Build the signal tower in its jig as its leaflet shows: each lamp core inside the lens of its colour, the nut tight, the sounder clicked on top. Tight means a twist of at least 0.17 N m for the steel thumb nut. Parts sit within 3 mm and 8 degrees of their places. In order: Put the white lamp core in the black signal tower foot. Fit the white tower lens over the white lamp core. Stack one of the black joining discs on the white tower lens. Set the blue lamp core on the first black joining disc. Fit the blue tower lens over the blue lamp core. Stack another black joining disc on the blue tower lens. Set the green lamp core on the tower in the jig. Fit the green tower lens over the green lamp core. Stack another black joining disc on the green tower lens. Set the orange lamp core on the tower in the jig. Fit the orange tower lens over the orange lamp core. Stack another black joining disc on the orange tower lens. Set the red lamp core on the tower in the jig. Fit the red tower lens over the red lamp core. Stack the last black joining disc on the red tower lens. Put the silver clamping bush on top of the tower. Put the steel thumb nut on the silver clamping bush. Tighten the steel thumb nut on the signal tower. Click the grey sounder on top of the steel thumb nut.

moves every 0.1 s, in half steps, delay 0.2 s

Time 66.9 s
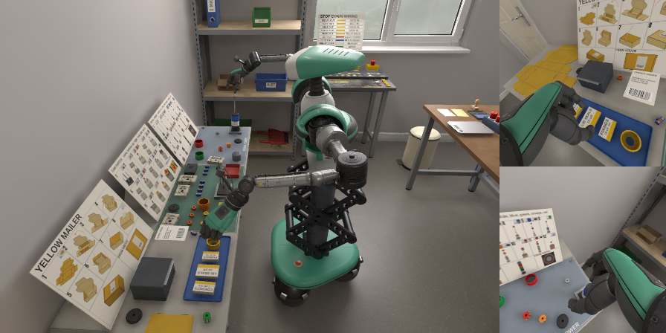C534 R469658685468592477442500582043t515507624i515586625m506544574r490540566l479539560e580625705 L462700438479596521568499574022t516479624i516428625m506456573r490460565l479461558e574642452

L502556376503478505500t500503500m500500501
L502554376504478507500t500499500i500501500
L503554377504478507500t501492499i501507499m500500499
L502556385503478505500t500498500i500502500m500499500
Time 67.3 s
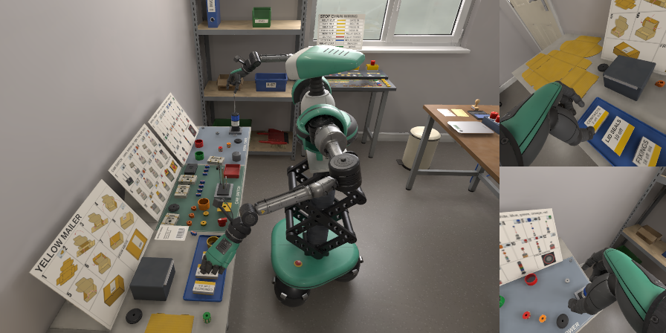C534 R469658685468592477442500582043t515507624i515586625m506544574r490540566l479539560e580625705 L463709416473594520558499582027t515482624i515424625m506457574r490460566l479461559e568644451

L499554413500482504500t500494499i500505499m500500499
L497552445500488504500t499502501i499498501m500500501
L496532475
L498514492
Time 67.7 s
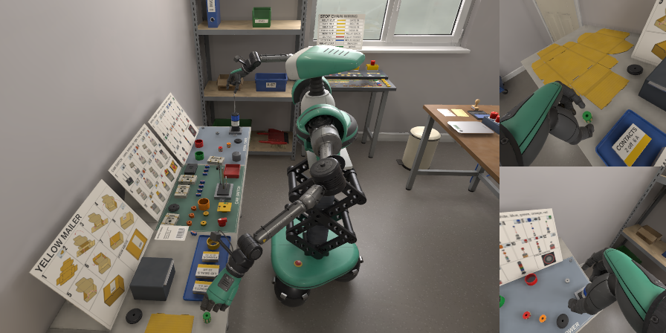C534 R469658685468592477442500582043t515507624i515586626m506544574r490540566l479539560e580625705 L464722390466593517544499590021t515478624i515428625m506456574r490460566l479461559e555648452

Lt500501500
L498500501
hold
hold
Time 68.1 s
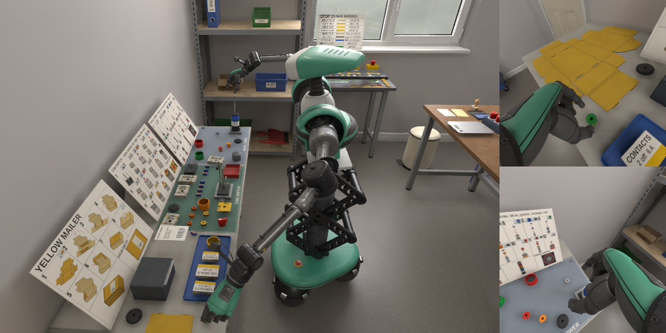C534 R469658685468592477442500582043t515507624i515586625m506544574r490540566l479539560e580625705 L464726387465592516542500591024t515480625i515426626m506457574r490460566l479461559e551651453

L493520504
L488538506499500498500t500497500i500505500
L488546506t500491500i500511500
L495538503t500495500i500506500
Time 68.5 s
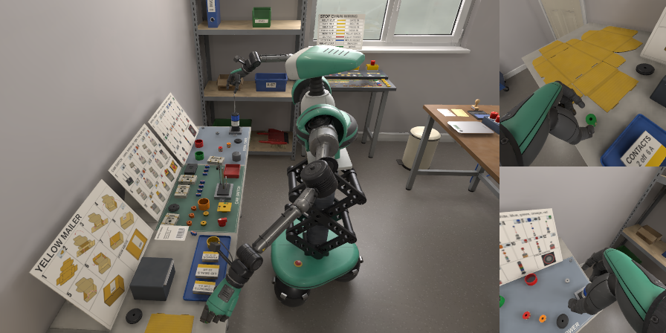C534 R469658685468592477442500582043t515507624i515586626m506544574r490540566l479539560e580625705 L463727387465592516542500591024t515480625i515426626m506457574r490460566l479461559e550651453

L498522501t500493499i501508498m500500498r500500499l500500499
Lt500499500i501505500m500500499r500500501l500500501
L500500500t500496500i500505500m499500500
Lt500498500i500502500m500500501r500500501l501500500
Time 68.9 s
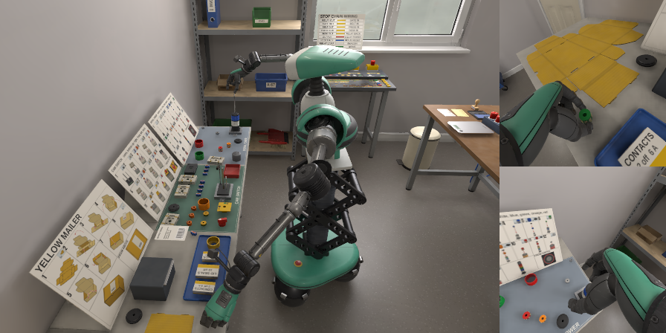C534 R469658685468592477442500582043t515507624i515586625m506544574r490540566l479539560e580625705 L462734388466593516542500591013t515473625i515434626m506457575r490460566l479461559e545655455

Lt501495498i501504498m500500498r500500497l501500498
Li501504498m500500497
Lt501492498i501507498r500500497l500500497
L500492500m500500497r500500497
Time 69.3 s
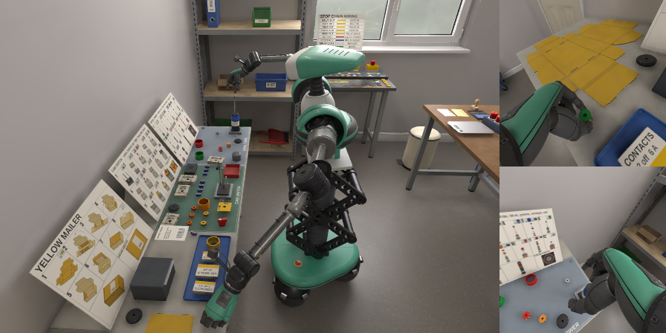C534 R469658685468592477442500582043t515507624i515586625m506544574r490540566l479539560e580625705 L462734388466593516542500591011t515472625i515437626m506457574r490460566l479461560e545655455

L500478500m500500497r500500497l500500498
L499456507t500493499m500500497r500500497l500499498
L496436522
L492430551500502500500m500500498r500499498l500499498
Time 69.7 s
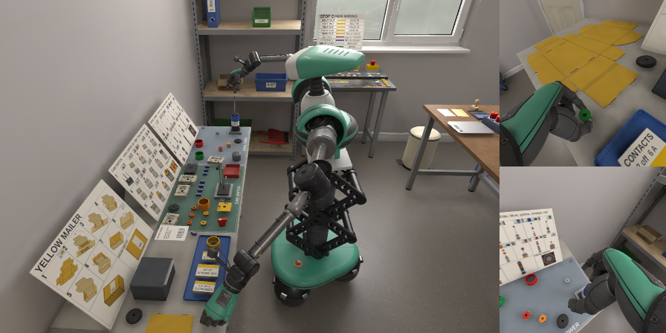C534 R469658685468592477442500582043t515507624i515586625m506544574r490540566l479539560e580625705 L462733388466593516542500591010t515471624i516437625m506456570r490460562l479461556e546654455

L486438588
L479448614498504501500
L475454627e548488494
Re501494497 L475458632500504500500e535496498
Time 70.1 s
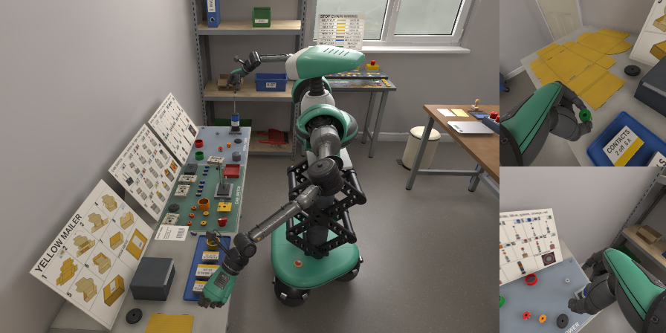C534 R469658685468592477442500582043t515507624i515586626m506544574r490540566l479539560e580625705 L460722394466593516543500591010t515471624i516437625m506456567r490459560l478460554e556648452

L474460634502506499500
L475458633
L478464634502504499500
L475462633502504499500
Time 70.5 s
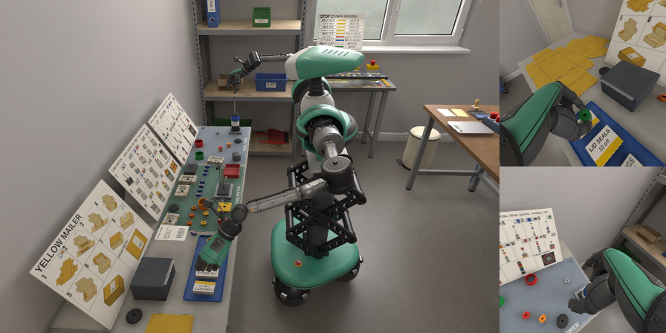C534 R469658685468592477442500582043t515507624i515586625m506544574r490540566l479539560e580624705 L455712423465592516545501589010t515471624i516437625m506456567r490459559l478459553e564646451

L474462634502506499500
L475462633502506499500
L475460633
L475460633502504499500
